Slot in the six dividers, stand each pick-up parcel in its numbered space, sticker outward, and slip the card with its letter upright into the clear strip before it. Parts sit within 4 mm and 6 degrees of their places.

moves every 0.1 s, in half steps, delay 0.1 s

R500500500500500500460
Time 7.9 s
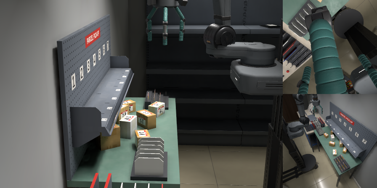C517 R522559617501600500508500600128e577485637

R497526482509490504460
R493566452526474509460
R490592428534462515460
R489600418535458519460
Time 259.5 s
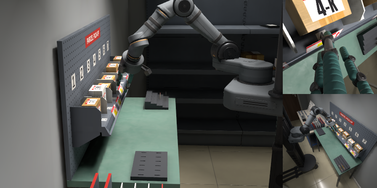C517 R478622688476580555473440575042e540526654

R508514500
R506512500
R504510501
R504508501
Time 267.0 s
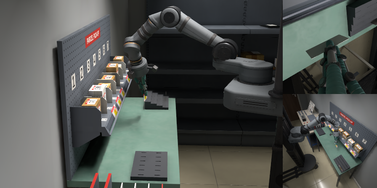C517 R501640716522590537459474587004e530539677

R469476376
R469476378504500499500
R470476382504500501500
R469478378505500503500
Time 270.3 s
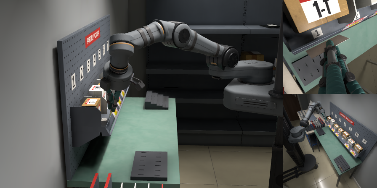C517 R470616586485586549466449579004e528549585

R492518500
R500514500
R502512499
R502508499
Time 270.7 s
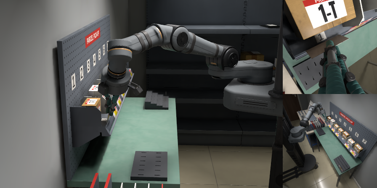C517 R469619586484586549466449579004e527550585

R506506498
R508508500
R506506500
hold
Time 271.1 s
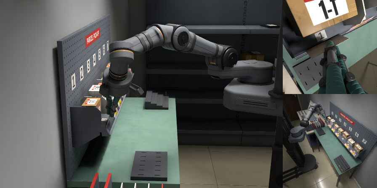C517 R470620586483586549466449579004e528550586

hold
hold
hold
R508506498
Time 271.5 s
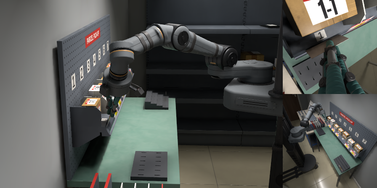C517 R470620586484586549466449579004e528549586

R512512499
R512514499
R510514499
R510512499
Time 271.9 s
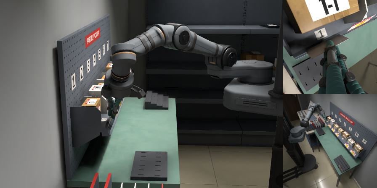C517 R471622586483586549466448579004e529549586

hold
R508506500
hold
hold
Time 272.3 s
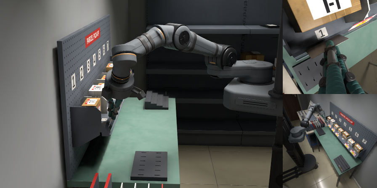C517 R471623586483586549466448579004e529549587

R508504500
R508504500499500496513
R504502499
R498500499501500496525
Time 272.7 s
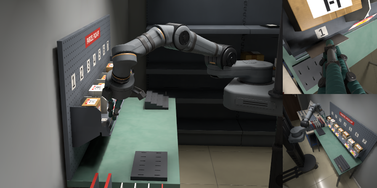C517 R472623586483586548466449579014e529549587

R493500498
R489500499499500498516
R490500501
R492498502500500500504
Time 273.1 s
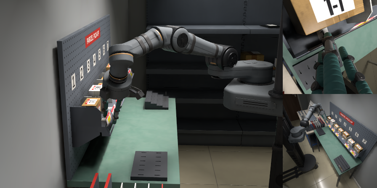C517 R470623585485586548465450579038e527552585

R494496502
R496494499
R498488499
R499484498
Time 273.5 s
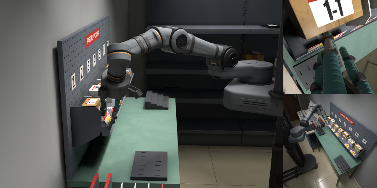C517 R469621585485586548465450579042e527552585

R504490499
R506500498
R508508500
R508514500
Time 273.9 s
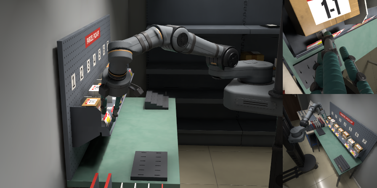C517 R470621585485586548465450579042e527551585

R508516500
R508516500
R506512500
R506508498
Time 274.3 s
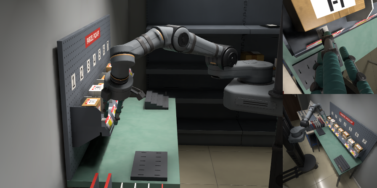C517 R472624585485586549465449579042e528551586

R504506499
R502506499
R502506499
hold
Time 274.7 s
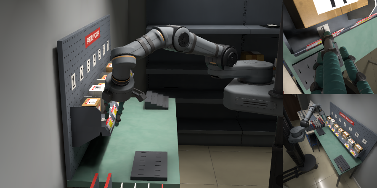C517 R472625585485586549465449579042e528551586

hold
R512488519498502494480
R521474544499504490500
R524476583498506484500
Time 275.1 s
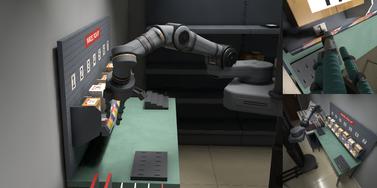C517 R475622589488587548464451579038e529547590

R527490609498508480500
R527504623498510478500e484478590
R528512625497510476500
R527516630496508478500
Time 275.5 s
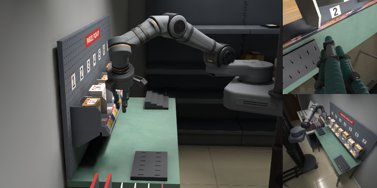C517 R481622615505588547462458583022e526541608

R528520625494506481500
R527522623495506483500
R528522625496506485500
R527522623494506487500
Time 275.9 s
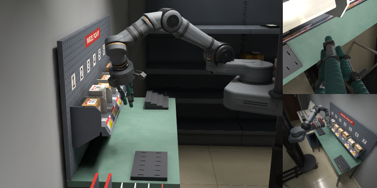C517 R487627642519588543461467586022e524538628

R527524623493504490500
R527524623493502491500
R529522625491502492500
R531522622492502494500
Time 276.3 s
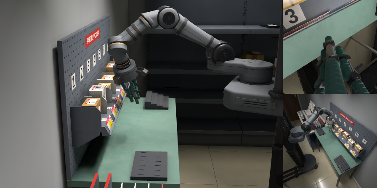C517 R493632669526589537461475588022e524537647

R533524624493502496500
R533524622493502498500
R533522622494500500500
R535522621494498500500
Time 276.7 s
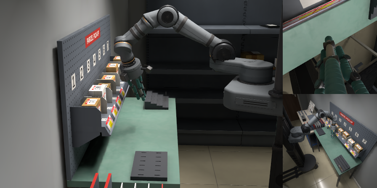C517 R500637697529591531461481590022e527538667

R535522621494500502500
R535522623497500503500
R537522621497498505500
R539522620498496507500e538518583
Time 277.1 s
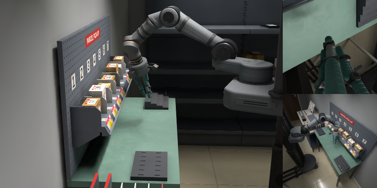C517 R508643723527592528461484591022e533541685

R539522620500496506500
R539522622500496508500
R539522620500496508500
R541522621503496510500
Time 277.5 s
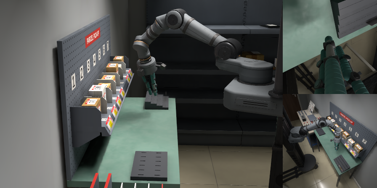C517 R517648750521594527459483590022e542546703

R543520621505496511500
R545520620507494510500
R542520619510494512500
R542522619512494511500
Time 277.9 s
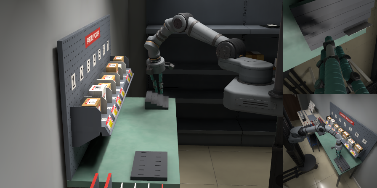C517 R527652776513594532458477587022e552552717

R541522615512494511500
R535520600512494511500
R529518579511494509500
R515516546508496506500
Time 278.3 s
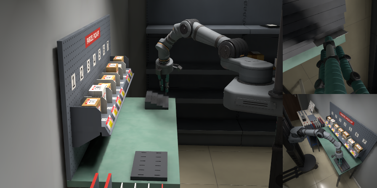C517 R535657798505592539456467584022e561560728

R503512518503498503500
R495506504
hold
hold
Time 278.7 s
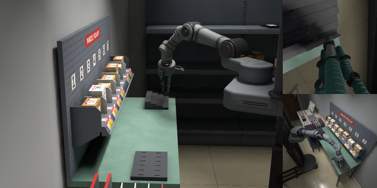C517 R536659801503592540456466583022e562562729

hold
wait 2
R499500498
R499500498
hold
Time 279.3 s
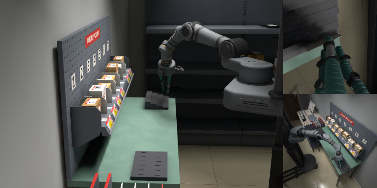C517 R536659800503592540456465583022e562562729

hold
R500514500501500502500
R501528498
R502534499
R498530501
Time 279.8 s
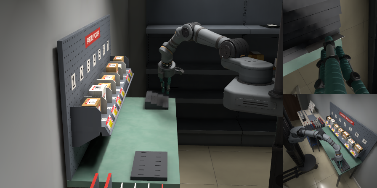C517 R536663800503592540456465583022e562565729

R498520501
R498508501
hold
hold
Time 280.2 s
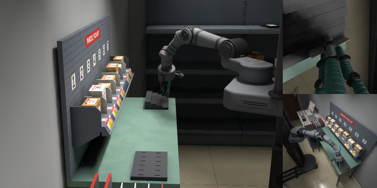C517 R536666800503592540456465583022e561567729

hold
R500500500500500500478
hold
hold
hold
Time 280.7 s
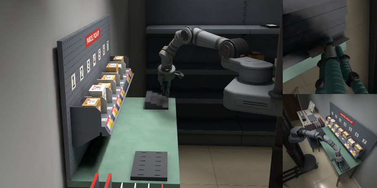C517 R536666800503592540456465583012e561567729

hold
hold
hold
hold
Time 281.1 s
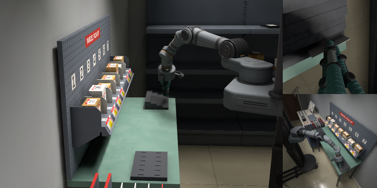C517 R536666800503592540456465583004e561567729

hold
hold
R498482501
R495462495
R477444471498502499500
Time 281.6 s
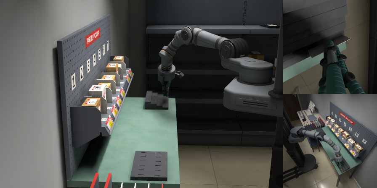C517 R535664800503591540456465582004e561564729

R459436443494504493500
R440436420493504491500
R430440410493504491500
R432444407
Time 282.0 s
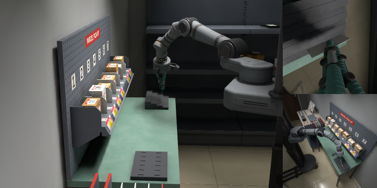C517 R525650787506593537457469585004e553553719

R433446403496502495500
R432444401
R431444403497500497500e466470439
R432444401e468472438
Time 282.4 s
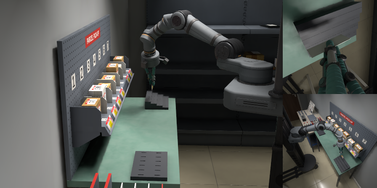C517 R510638766509593536456471585004e544544705

R435446402500500500500e467474437
R436446402
R436444400502498501500
R436444402503498503500
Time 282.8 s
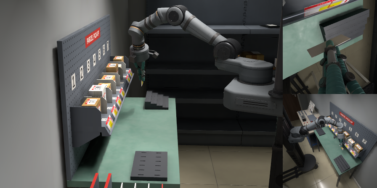C517 R496625745509593536456471585004e538538690

R440448407504498505500
R448456419504498505500
R455466436505496505500
R467482466
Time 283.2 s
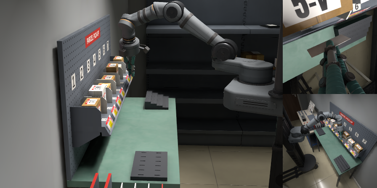C517 R484615726504592539456467583004e534534678

R482496487501500502500
R492502500
hold
hold
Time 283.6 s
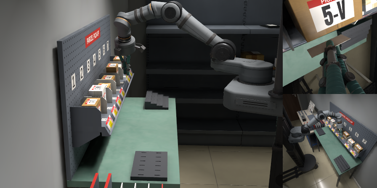C517 R480613723503591540456465583004e532534676

hold
R488510501501500502500
R476518503
R480520502501500502500
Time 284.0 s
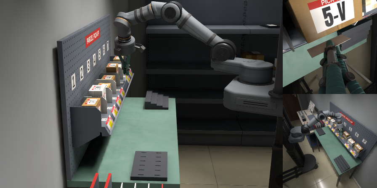C517 R478615723503592540456465583004e530537676

R492518500
R500514500
R502512501
R504508501
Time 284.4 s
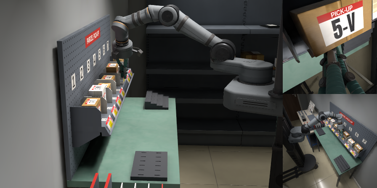C517 R476618723502591541456464582004e530538676

R506504500
R508504500
R510504499
hold
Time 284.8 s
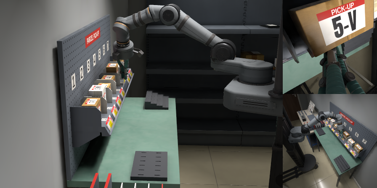C517 R477619723501591541456463582004e531537677

hold
R510510499
R514516498
R518522499
